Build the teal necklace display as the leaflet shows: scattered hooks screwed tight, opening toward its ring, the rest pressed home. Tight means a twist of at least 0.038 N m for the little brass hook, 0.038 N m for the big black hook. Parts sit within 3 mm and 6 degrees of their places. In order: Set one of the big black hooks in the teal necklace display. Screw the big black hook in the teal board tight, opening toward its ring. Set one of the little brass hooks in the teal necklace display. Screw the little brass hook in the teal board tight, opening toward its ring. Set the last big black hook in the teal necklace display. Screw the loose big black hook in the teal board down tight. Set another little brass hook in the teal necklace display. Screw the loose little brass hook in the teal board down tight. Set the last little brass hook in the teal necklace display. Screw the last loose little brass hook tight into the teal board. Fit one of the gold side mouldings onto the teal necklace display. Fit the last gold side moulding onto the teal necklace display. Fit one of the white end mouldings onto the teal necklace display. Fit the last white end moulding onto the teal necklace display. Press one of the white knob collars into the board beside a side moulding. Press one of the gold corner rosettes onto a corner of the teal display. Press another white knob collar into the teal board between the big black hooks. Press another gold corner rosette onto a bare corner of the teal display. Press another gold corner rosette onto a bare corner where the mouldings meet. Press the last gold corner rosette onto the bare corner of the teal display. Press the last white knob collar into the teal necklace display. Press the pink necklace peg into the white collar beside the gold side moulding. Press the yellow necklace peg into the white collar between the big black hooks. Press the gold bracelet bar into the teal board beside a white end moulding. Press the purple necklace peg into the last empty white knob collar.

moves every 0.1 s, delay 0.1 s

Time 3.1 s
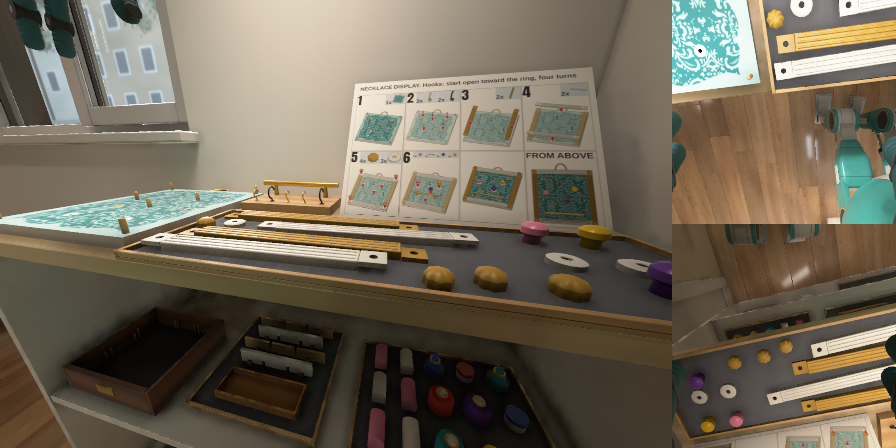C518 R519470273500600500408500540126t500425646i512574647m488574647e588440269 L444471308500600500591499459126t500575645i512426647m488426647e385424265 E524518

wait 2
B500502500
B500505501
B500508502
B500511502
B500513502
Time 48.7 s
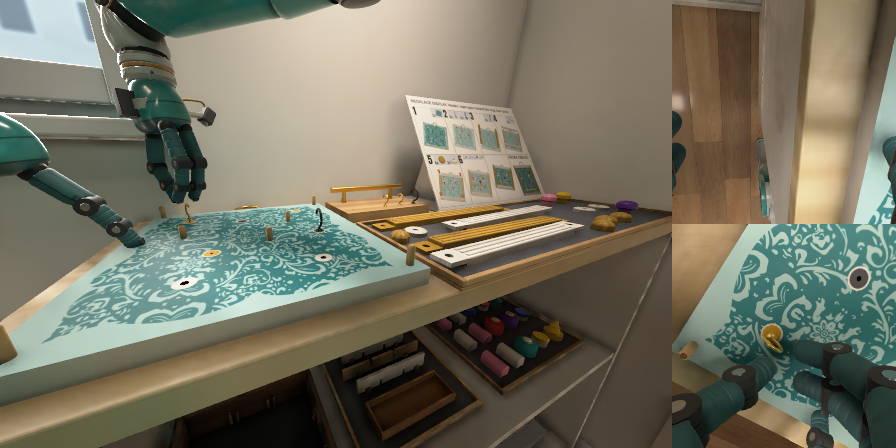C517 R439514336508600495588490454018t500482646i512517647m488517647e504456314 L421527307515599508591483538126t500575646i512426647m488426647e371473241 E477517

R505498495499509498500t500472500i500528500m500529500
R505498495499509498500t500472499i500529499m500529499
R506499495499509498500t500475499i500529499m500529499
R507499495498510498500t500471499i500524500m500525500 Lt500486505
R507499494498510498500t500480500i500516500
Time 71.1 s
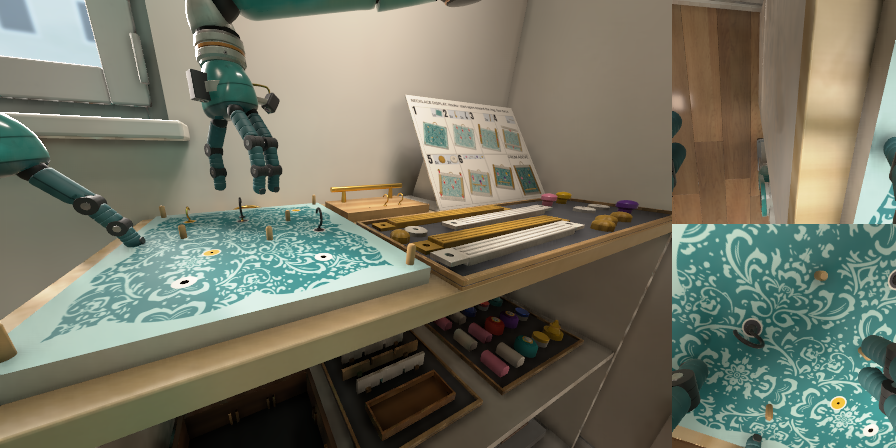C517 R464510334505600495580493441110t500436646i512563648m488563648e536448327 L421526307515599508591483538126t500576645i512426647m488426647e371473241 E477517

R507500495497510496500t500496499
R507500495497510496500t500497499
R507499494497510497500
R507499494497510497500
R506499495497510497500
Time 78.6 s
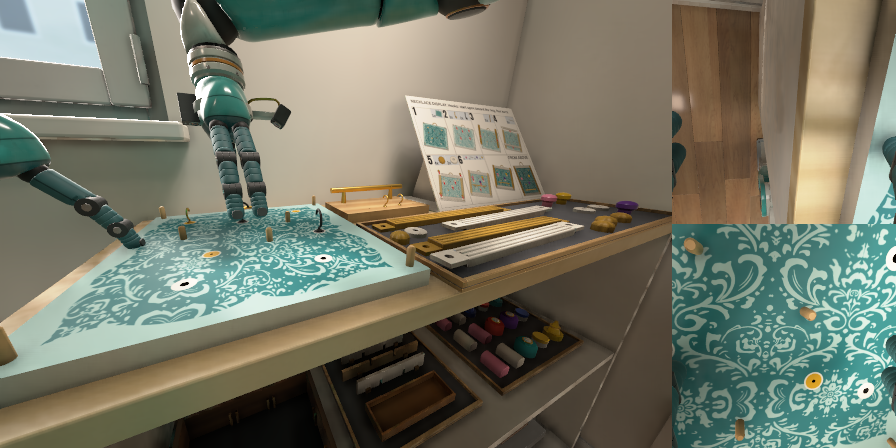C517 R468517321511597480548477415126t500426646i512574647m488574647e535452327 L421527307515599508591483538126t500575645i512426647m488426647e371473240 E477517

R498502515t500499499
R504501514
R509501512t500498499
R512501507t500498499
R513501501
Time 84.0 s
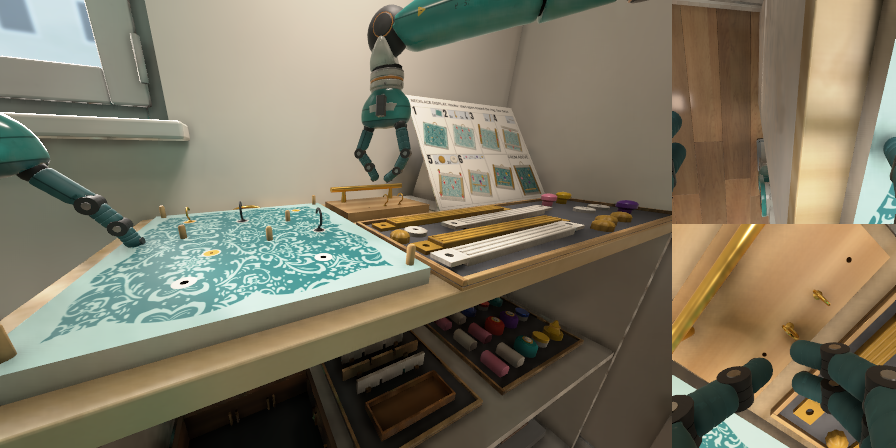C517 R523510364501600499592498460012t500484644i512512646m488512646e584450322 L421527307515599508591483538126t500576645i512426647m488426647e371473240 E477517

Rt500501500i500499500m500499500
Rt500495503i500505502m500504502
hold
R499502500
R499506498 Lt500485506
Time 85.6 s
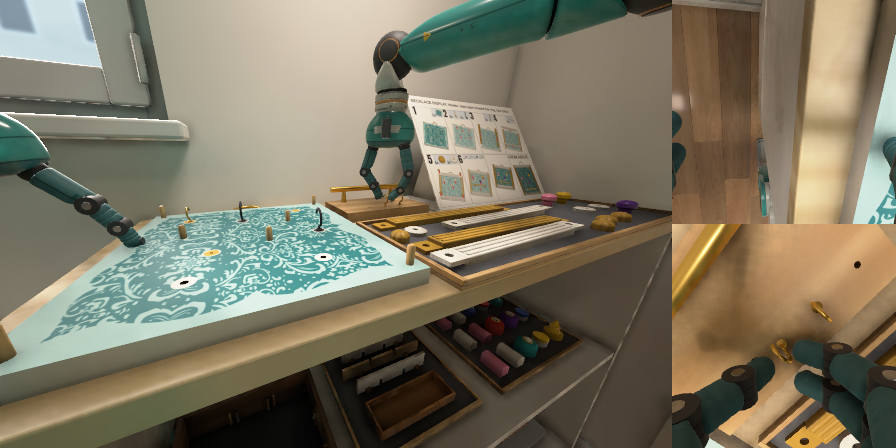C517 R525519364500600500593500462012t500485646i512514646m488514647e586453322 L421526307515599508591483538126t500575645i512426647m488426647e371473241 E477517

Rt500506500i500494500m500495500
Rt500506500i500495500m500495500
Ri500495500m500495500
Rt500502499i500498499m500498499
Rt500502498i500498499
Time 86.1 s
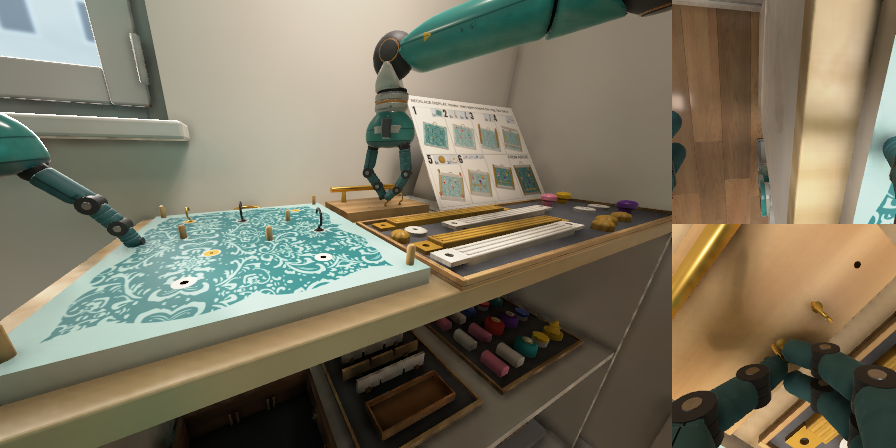C517 R525519364500600500593500462000t500494646i512507647m488506647e586453322 L421526307515599508591483538126t500575645i512426647m488426647e371473241 E477517

Rt500504498i500496498m500498499
Ri500496499
hold
hold
R499497501
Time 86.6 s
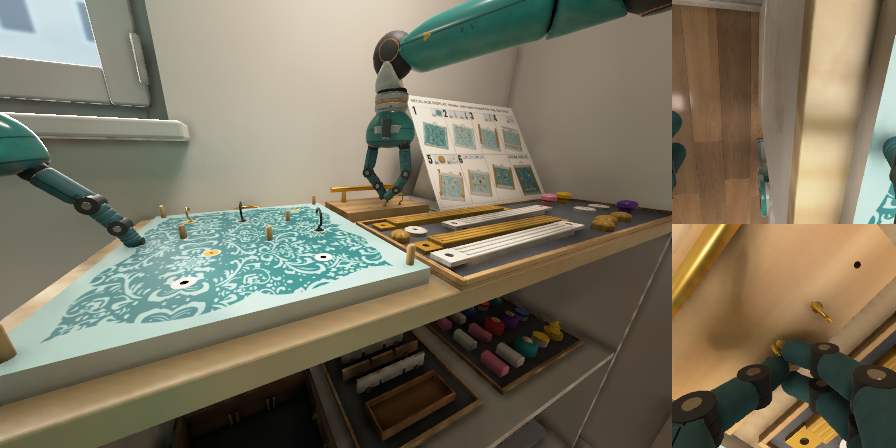C517 R525519364500600500593500462000t500495645i512507647m488505646e586453322 L421526307515599508591483538126t500575645i512426647m488426647e371473241 E477517

R498492501
R496488501
R490486500
R475491497e482494506
R460498494e471496510
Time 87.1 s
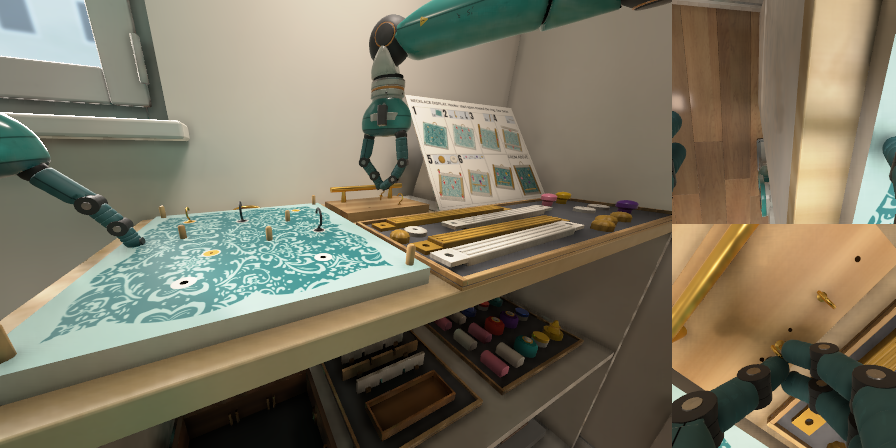C517 R522513364500600500593500462000t500495645i512507647m488505646e585451322 L421526307515599508591483538126t500575645i512426647m488426647e371473241 E477517

R452500492
R450501491
R450501492
R450501492 Lt500484506
R453501492500500501500
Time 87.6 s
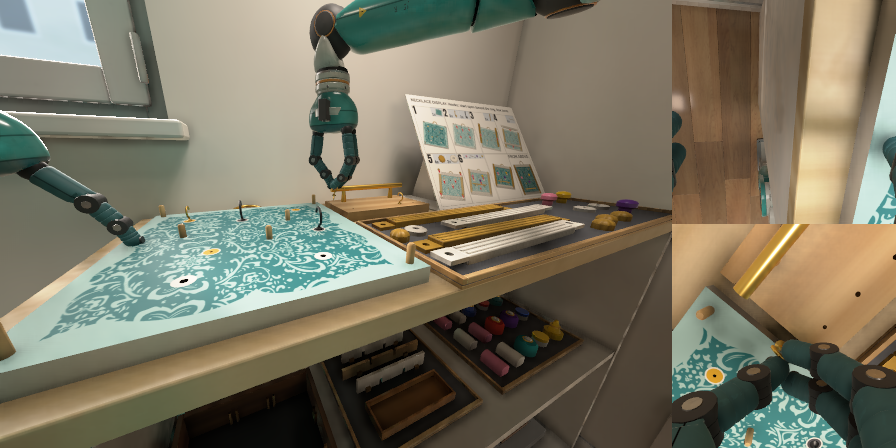C517 R499513360501600500593499462000t500495645i512507647m488505646e566451328 L421526307515599508591483538126t500575645i512426647m488426647e371473241 E477517

R457502493
R468504495
R479505497
R490503500 Lt500484505
hold
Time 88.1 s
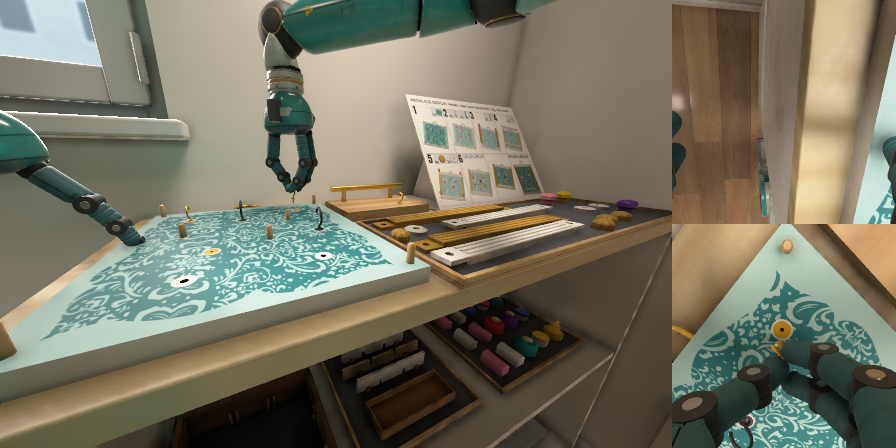C517 R479514356500600500593500462000t500495645i512507647m488505646e549452329 L421526307515599508591483538126t500575646i512426647m488426647e371473241 E477517

Rt500502500
Lt500485505
hold
R500503502500501498500
R500504503500502496500
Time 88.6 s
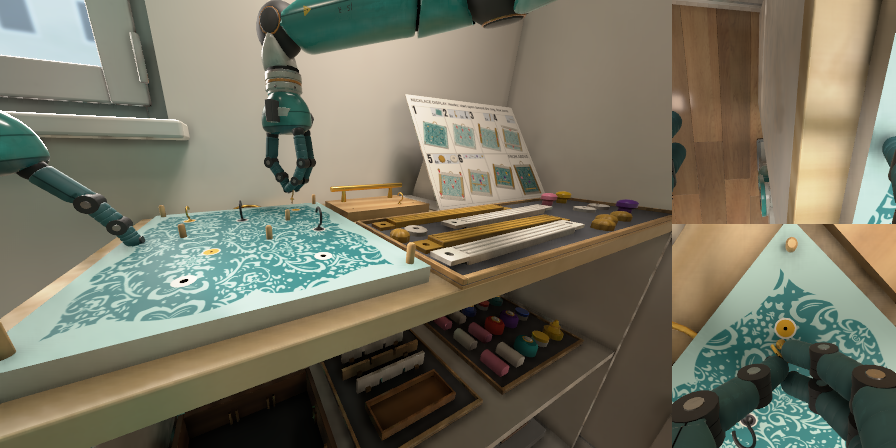C517 R478514356500600500593500462000t500494646i512507647m488505646e548453329 L421526307515599508591483538126t500575646i512426647m488426647e371473241 E477517

R500504503500502496500
R500504503500502496500
R501505503499502496500
R501504503499502496500
R500503502500501497500
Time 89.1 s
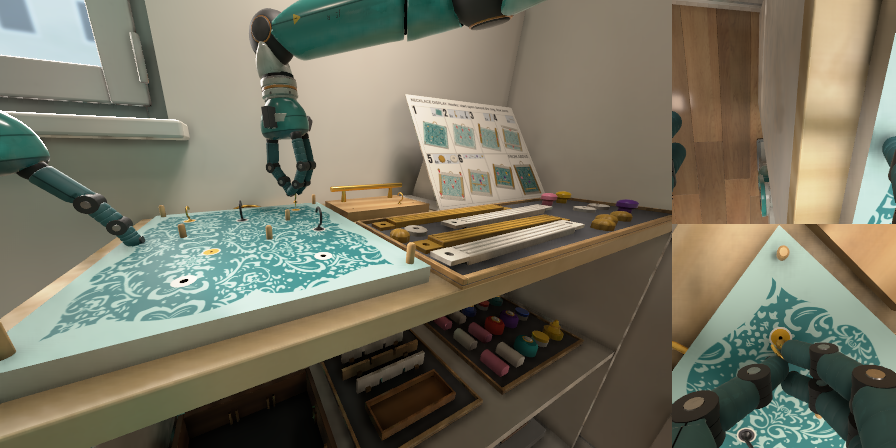C517 R479516357508600499591493458000t500494646i512507647m488505646e544453329 L421526307515599508591483538126t500575646i512426647m488426647e371473241 E477517

hold
Lt500486505
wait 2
R499502501
R499503501
R500504501
R500504501
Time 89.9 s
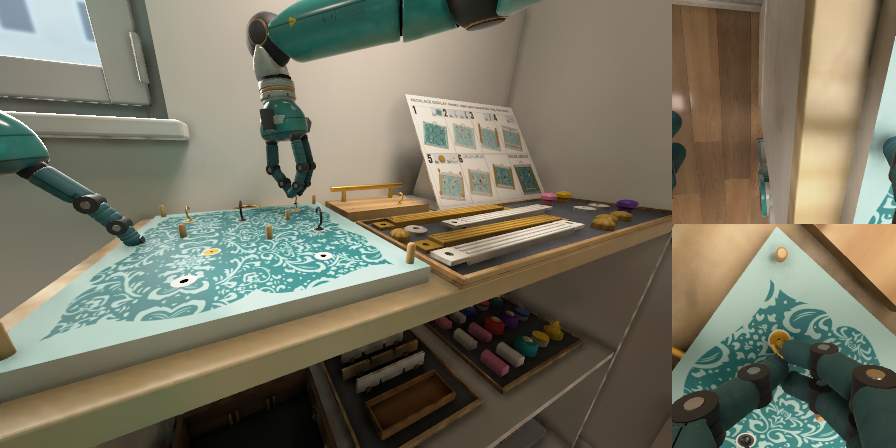C517 R479516357509600500590491458000t500494646i512507647m488505646e542453329 L421526307515599508591483538126t500576645i512426647m488426647e371473241 E477517

R500504501e499498500
R499504501
hold
hold
R500501502
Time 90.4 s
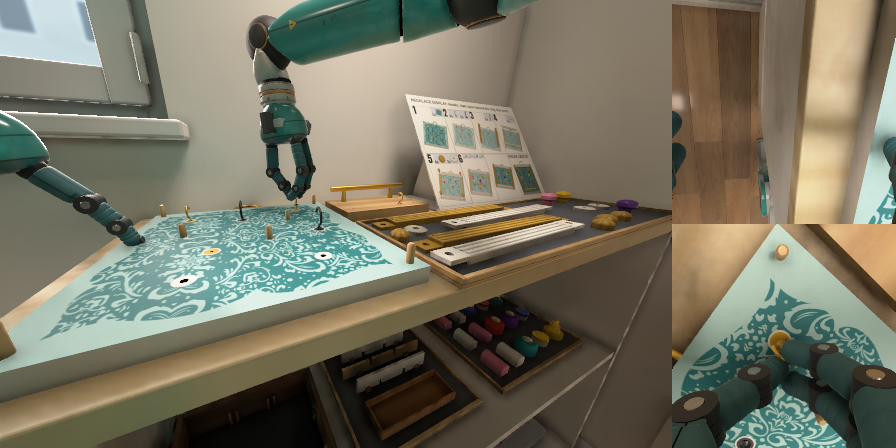C517 R479517357509600500590491458000t500495646i512507647m488505646e542453329 L421526307515599508591483538126t500576645i512426647m488426647e371473241 E477517

R500499502
hold
hold
hold
R500497501500499501500
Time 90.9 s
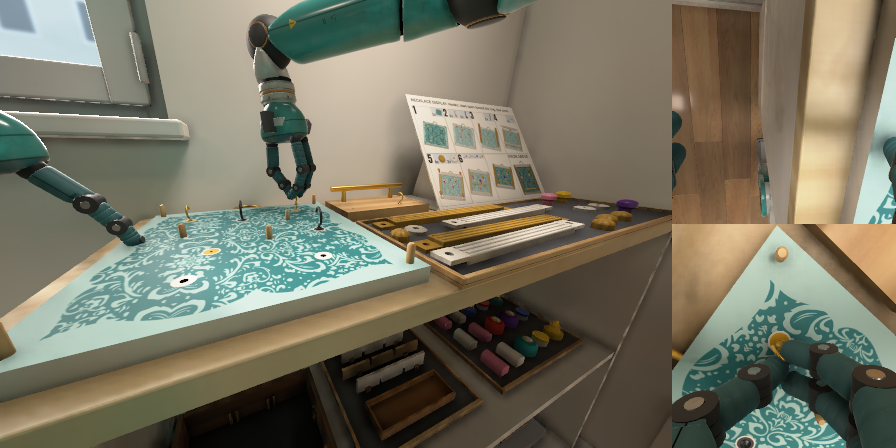C517 R479517357509600500590491458000t500495646i512506647m488505646e542453329 L421526307515599508591483538126t500576645i512426647m488426647e371473241 E477517

R499494500500499502500
R499494499499498503500
R499496498499497504500 Lt500485504
R499498498500497505500
R499498499500498505500
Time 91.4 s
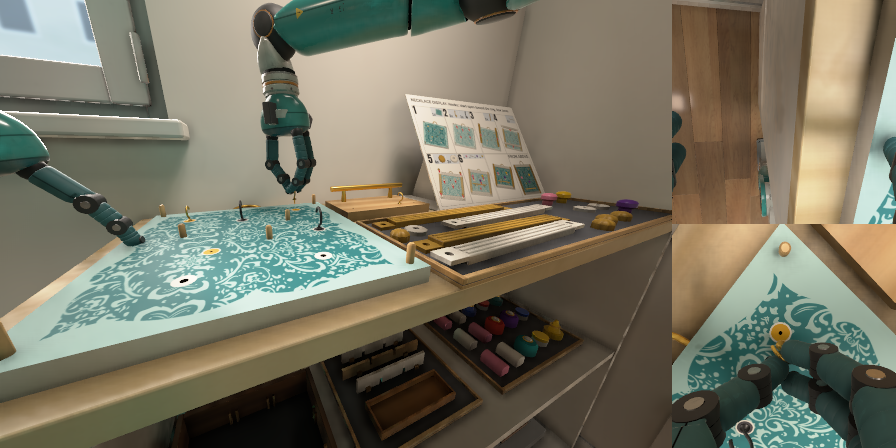C517 R479514356505600499592495461000t500495646i512506647m488505646e545452329 L421526307515599508591483538126t500576645i512426647m488426647e371473241 E477517

R499499499
hold
R499501501 Lt500485505
Lt500485506
hold
R500504503499501499500
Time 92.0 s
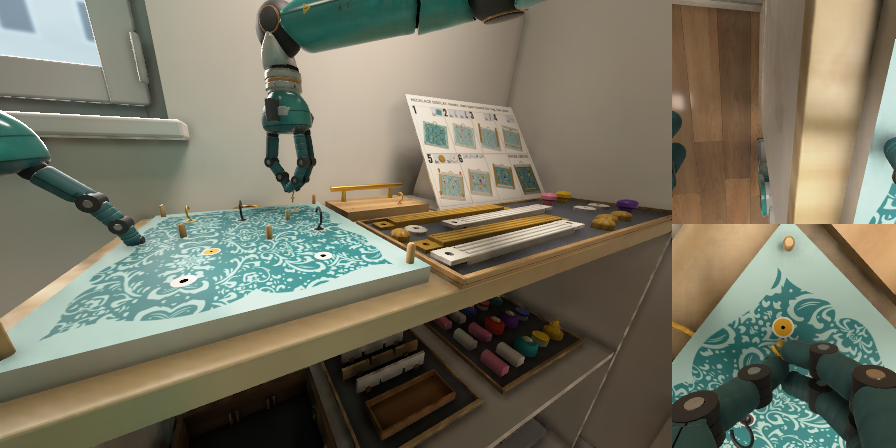C517 R478513355501600500593499462000t500495646i512506647m488505646e548452329 L421526307515599508591483538126t500576645i512426647m488426647e371473241 E477517

R500507504499502498500
R501508505499503497500
R501507505500503497500 L499514498
Lt500484506
hold
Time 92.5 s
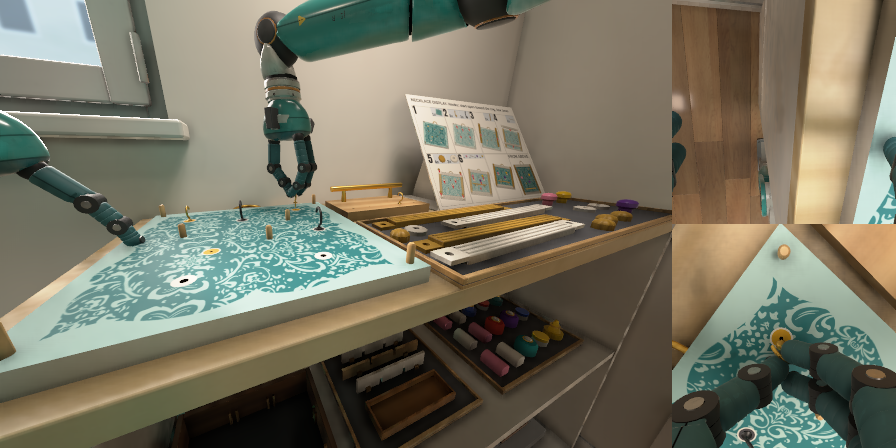C517 R479516357504600499591496459000t500495646i512506647m488505646e545453329 L421526307515599508591483538126t500576645i512426647m488426647e371473241 E477517

hold
R499502501
R499503501500501500500
R500504501
R500504502
R500504502 Lt500484505
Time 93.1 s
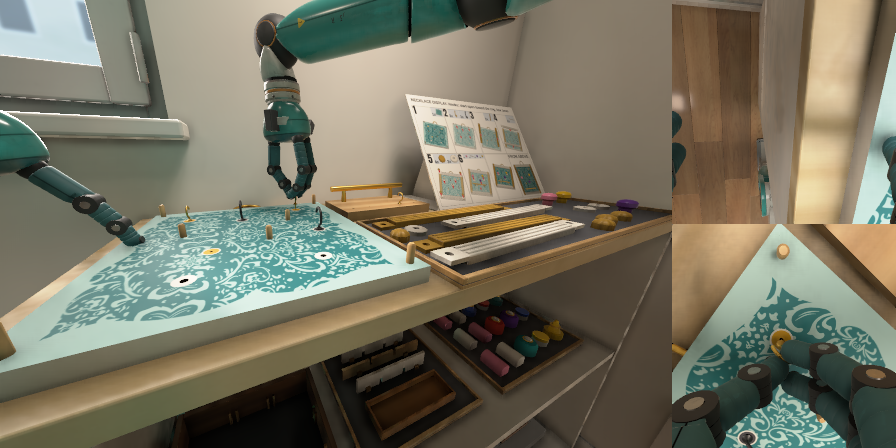C517 R479517357505600499591495458000t500495646i512506647m488505646e545453329 L421526307515599508591483538126t500575646i512426647m488426647e371473241 E477517

R499504501 Lt500485505
R499504501
R500502502
R500499502
R500497501
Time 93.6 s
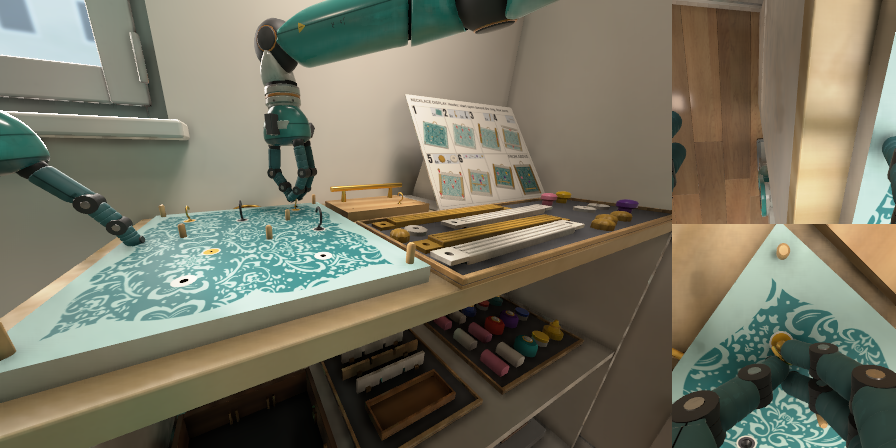C517 R479518357504600499591495458000t500495646i512506647m488505646e545454329 L421526307515599508591483538126t500575646i512426647m488426647e371473241 E477517

Lt500485504
hold
Lt500486504
hold
Ri500498499m500499500
Rt500501500i500499500m500499500 Lt500485505
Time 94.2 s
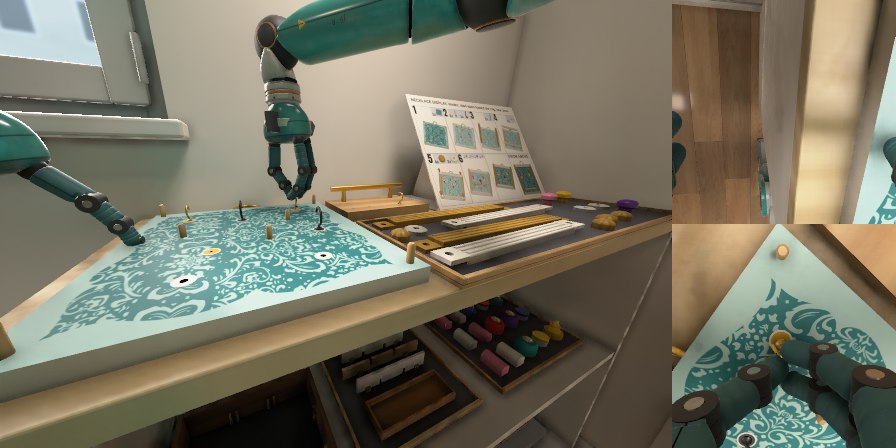C517 R479517357504600499591495458000t500494646i512506647m488505646e545453329 L421526307515599508591483538126t500576645i512426647m488426647e371473241 E477517

R499499502t500499500i500501500m500501500
R499498502t500498500i500502500m500502500
R500497501t500496500i500504500m500504500 Lt500485506
R501494499500502500500t500495500i500505500m500505500
R502492498499504499500t500488499i500512499m500513500
R503494497499505498500t500481499i500518499m500520500
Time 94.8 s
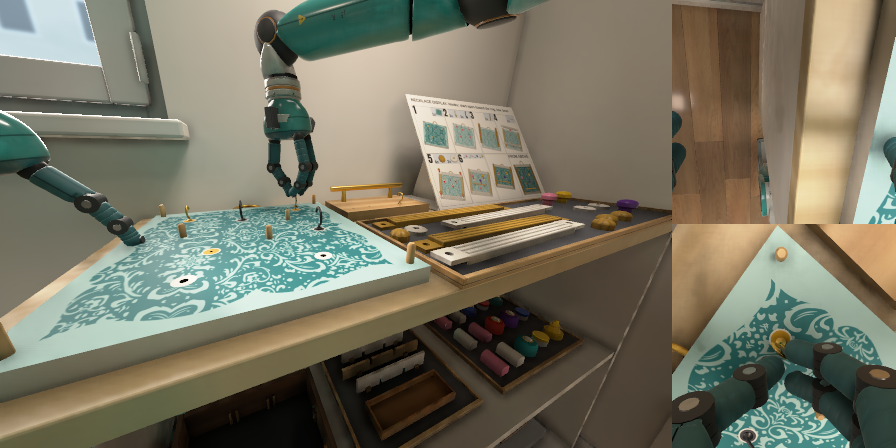C517 R479516357504600499590496457000t500492646i512509647m488507646e546452329 L421526307515599508591483538126t500576645i512426647m488426647e371473241 E477517

R504497497499506498500t500476499i500524499m500526500
R505498496498507498500t500473499i500527500m500528500
R505498496498508498500t500472500i500529500m500529500 Lt500484505
R505498495498509498500t500472500i500529500m500529500
R506499494498510498500t500472500i500529500m500529500
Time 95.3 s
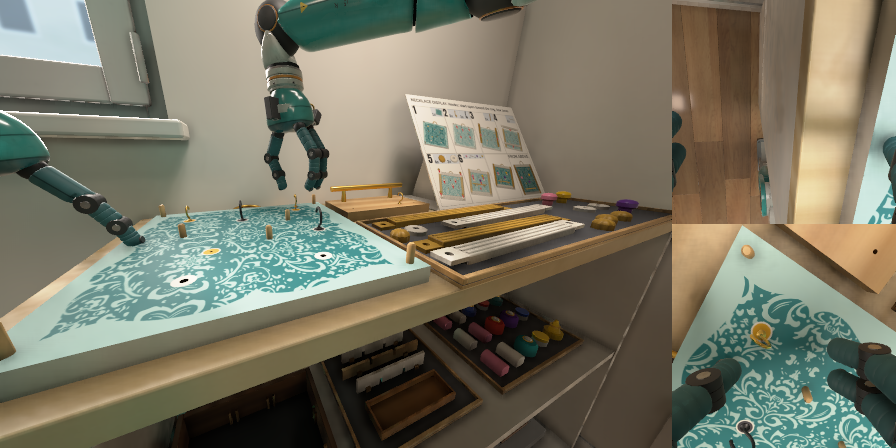C517 R482512354507600496584492446065t500459646i512540647m488541647e547451329 L421526307515599508591483538126t500575646i512426647m488426647e371473241 E477517

R507499494498510498500t500475500i500520501m500524500
R507499495498510497500i500515500
R506499494498510497500t500492499i500508499
R506499494498510498500i500504499 Lt500485505
R507499495497510498500
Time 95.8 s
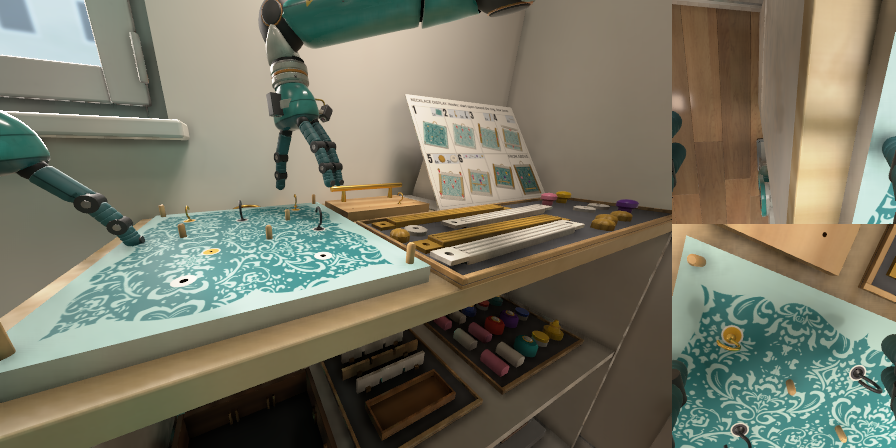C517 R486511350511599491572486432126t500426646i512572647m488574647e549450329 L421526307515599508591483538126t500575646i512426647m488426647e371473241 E477517

R507499495497510498500
R506500495497509498500
R505500495498509498500
R505499495498508499500
R505499496498507499500
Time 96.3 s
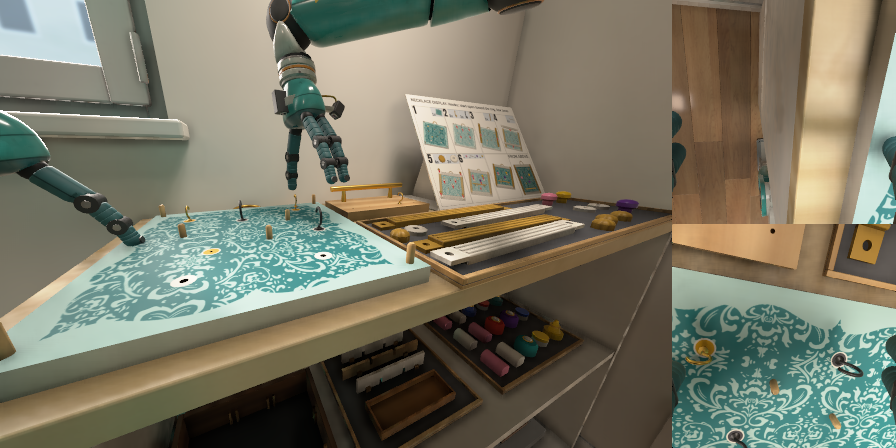C517 R489510347512598485559481422126t500425645i512574646m488574647e552449329 L421526307515599508591483538126t500575645i512426647m488426647e371473241 E477517

R504500497498506499500
R503500498498505499500
R502500499
R501501501499501500500 Lt500485505
hold
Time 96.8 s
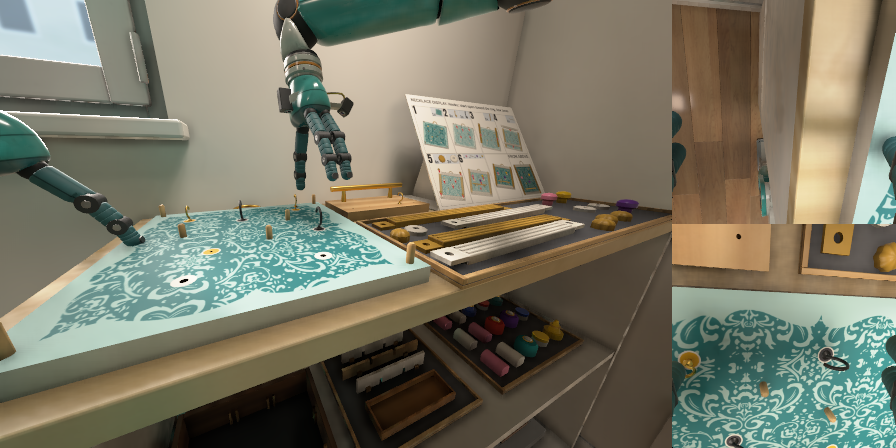C517 R492510344511597481549478416126t500425645i512574646m488574647e555449329 L421526307515599508591483538126t500575645i512426647m488426647e371473241 E477517

hold
R499507501e499499500
R499514501
R500515501
R500514500
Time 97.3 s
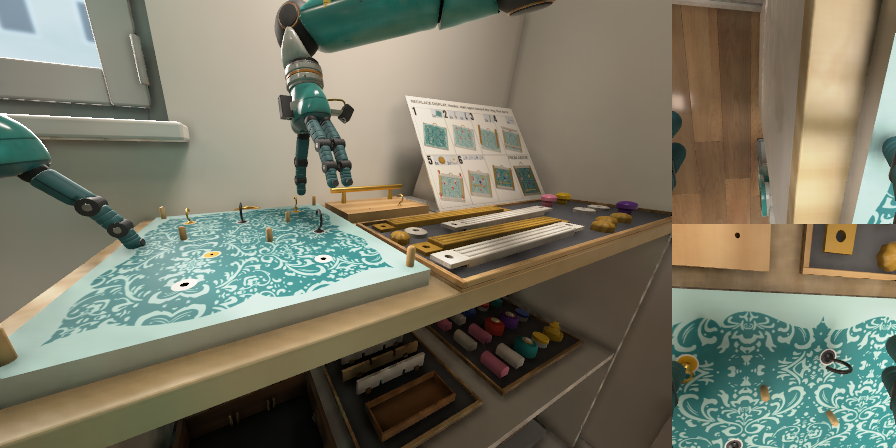C517 R493512345511597481550477417126t500425645i512574646m488574647e557449330 L424526306515599508590483540126t500575645i512426647m488426647e375472239 E477517

R499508496
R499504491
R496501491
R492501493
R488501496 Lt500486505
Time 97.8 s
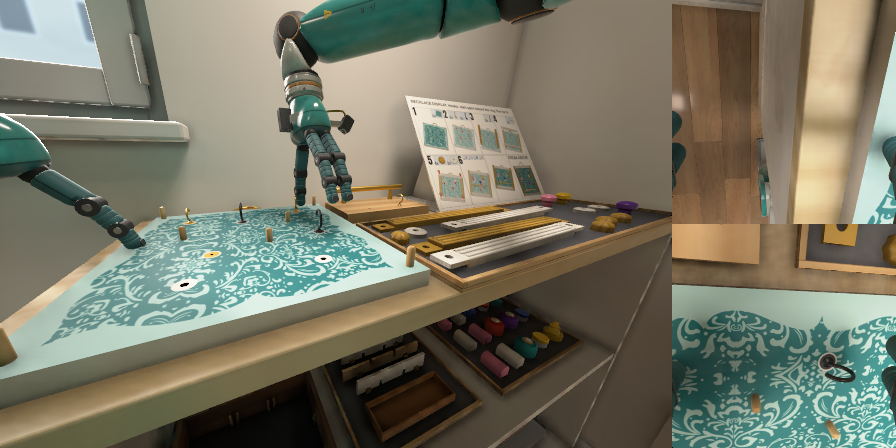C517 R493516341512597481550477416126t500425645i512574646m488574647e557450331 L424526306515599508590483540126t500575646i512426647m488426647e375472239 E477517

R487501501
R489501506
R493501510
R497501512t500498500
R501501513 Lt500485505
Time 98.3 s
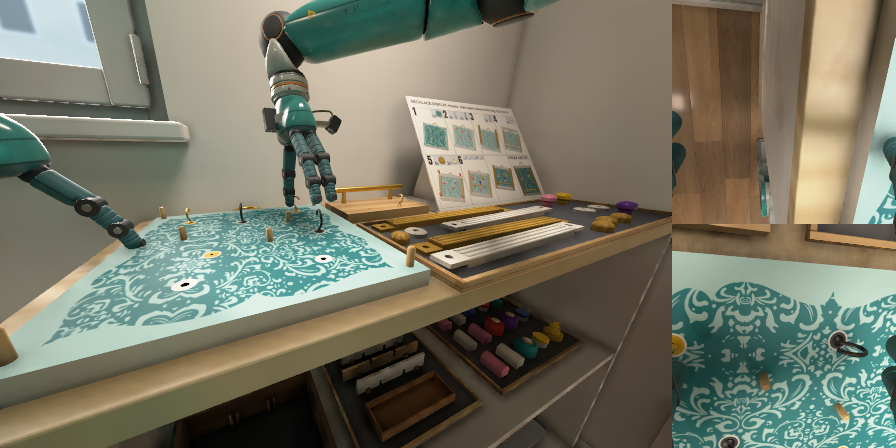C517 R488516342512597480550477417126t500426646i512574646m488574647e552451331 L424526306515599508590483540126t500576645i512426647m488426647e375472239 E477517

R506502511t500498499
R509502508
R511501503
R511501499
R508501494t500501501
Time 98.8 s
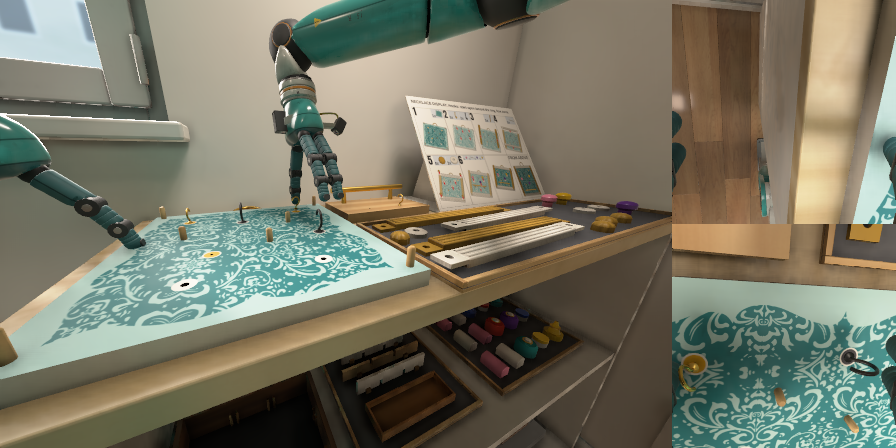C517 R490516346511597480551477417126t500424645i512574646m488574647e554452331 L424526306515599508590483540126t500575645i512426647m488426647e375472239 E477517

R505501491
R500501490t500502501
R496501490t500503501
R491501493t500503501
R488501497t500502501
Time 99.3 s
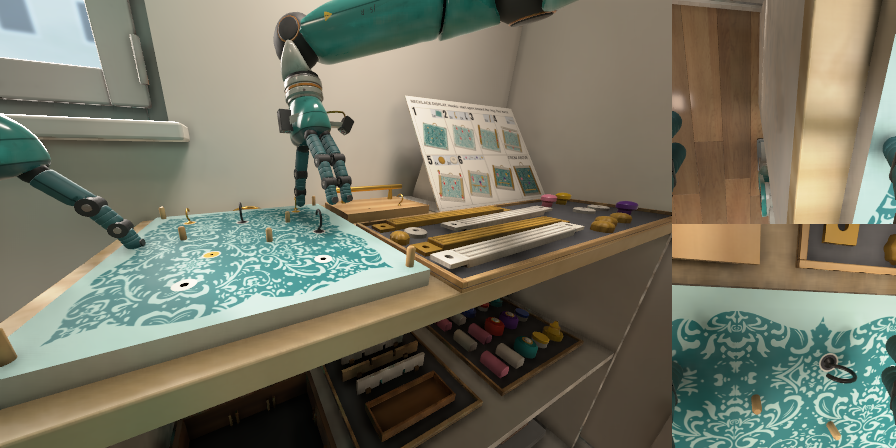C517 R493516341511597481550477416126t500424645i512574646m488574647e557451331 L424526306515599508590483540126t500575645i512426647m488426647e375472238 E477517

R488501501
R490501506
R493501510
R496501512t500498499
R501501512t500496498
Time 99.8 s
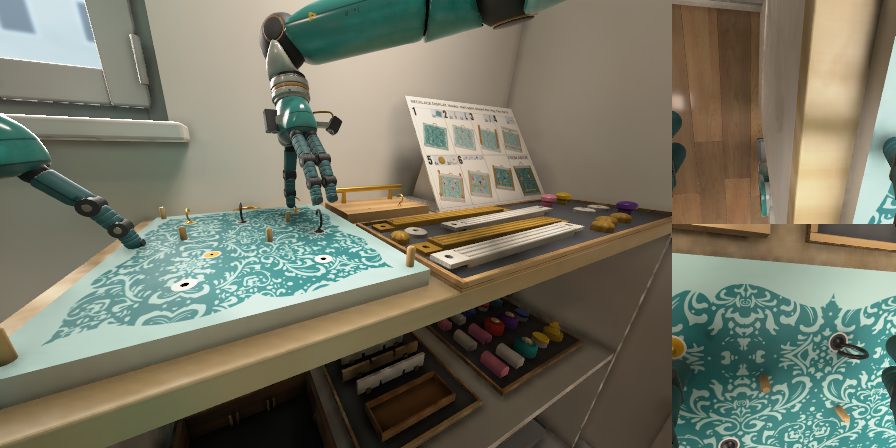C517 R488516342512597480550477417126t500428647i512574646m488574647e552452331 L424526306515599508590483540126t500575645i512426647m488426647e375472239 E477517

R505502511
R509502508t500496498
R511501504
R511501499 Lt500484505
R509501494t500501501
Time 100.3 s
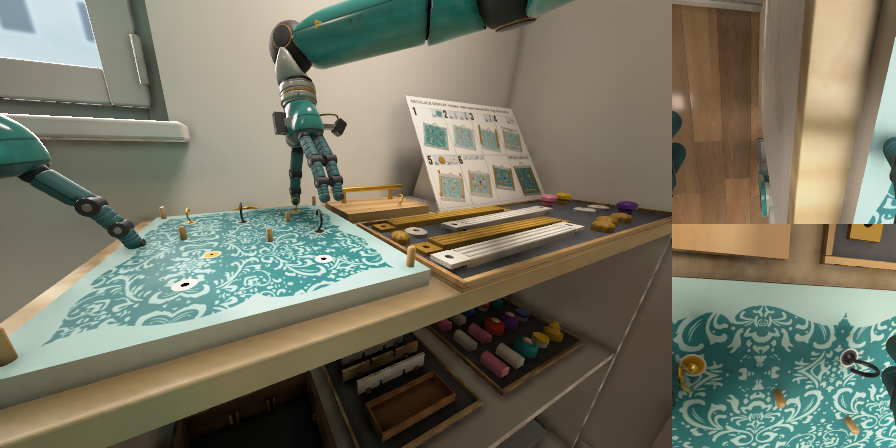C517 R491516346511597480551477417126t500423644i512574646m488574647e554452331 L424526306515599508590483540126t500576645i512426647m488426647e375472239 E477517

R505501491t500502501
R501501490t500503502e503495499 Le505505510
R499501494t500504502
hold
R499500501t500503501 Lt500485506
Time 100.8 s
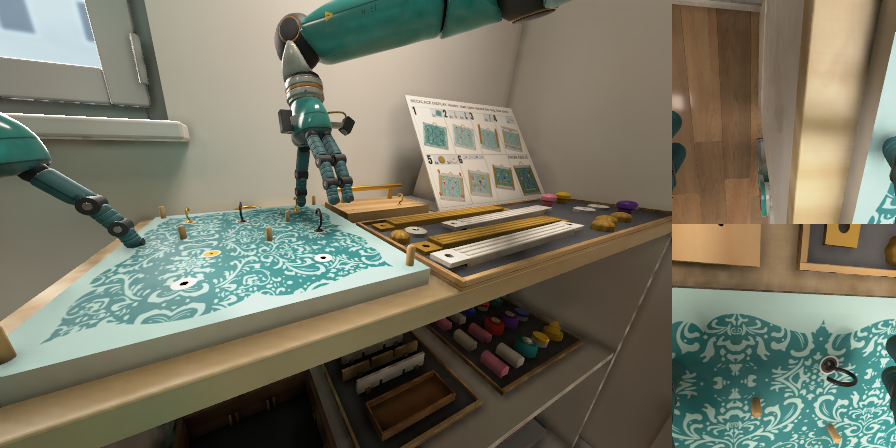C517 R492517341511597480549477416126t500424645i512574646m488574647e556451329 L421527307515599508591483538126t500575645i512426647m488426647e371473241 E477517

hold
R498501501t500501500
R495501498t500499499 L499515498
R492501495t500498499
R489501497
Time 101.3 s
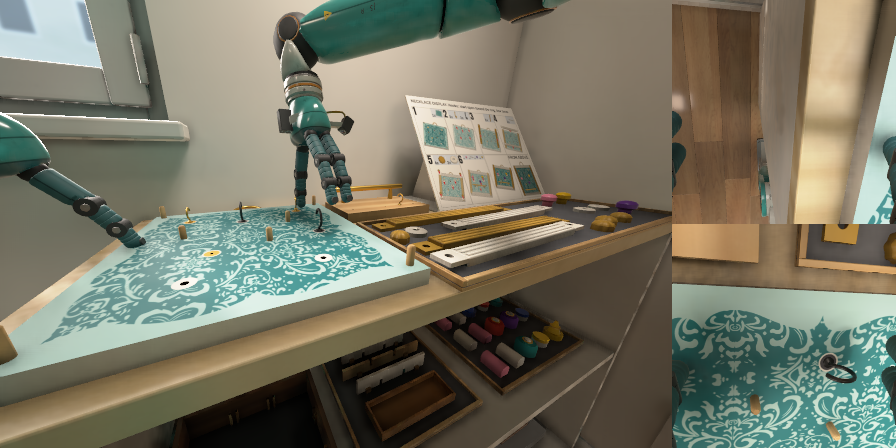C517 R491517341511597480548477416126t500427646i512574646m488574647e555451329 L421527307515599508591483538126t500575646i512426647m488426647e371473241 E477517

R487501501 Lt500485505
R489501507t500498499
R493501510
R497502512t500497499
R501502513t500497499
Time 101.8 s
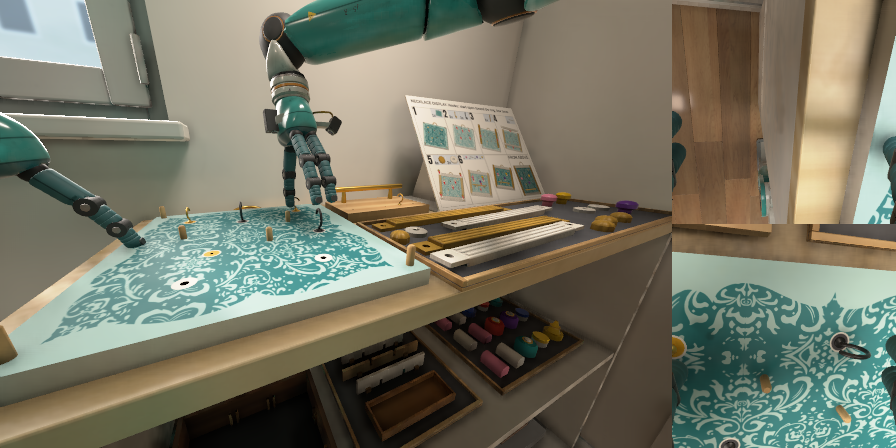C517 R486517342511597480549477416126t500426646i512574646m488574647e550452329 L421527307515599508591483538126t500576646i512426647m488426647e371473240 E477517

R506501511
R509501507 Lt500485505
R511501503
R511502499
R508502494t500502501
